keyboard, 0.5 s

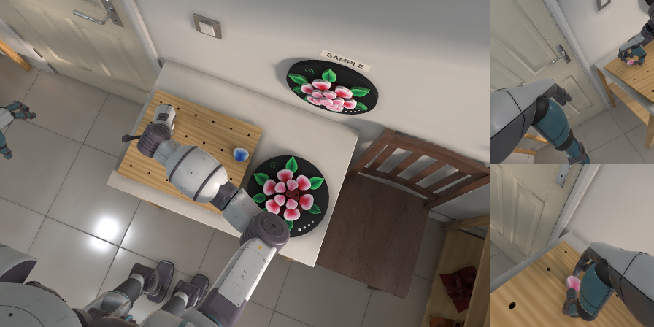R -278 1379 463, -1 100 1, 17 -1 99, 17, tips 24 31 134, 26 83 135, 9 53 85. L -702 1176 370, 0 100 1, -36 1 -93, 119, tips 22 14 152, 30 -130 154, 6 -130 154. Base. Camera 1412, 0 97 23, 100 0 0

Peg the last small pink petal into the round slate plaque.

R> d52 r45 s28 e10 x15 middle 0 0 -5
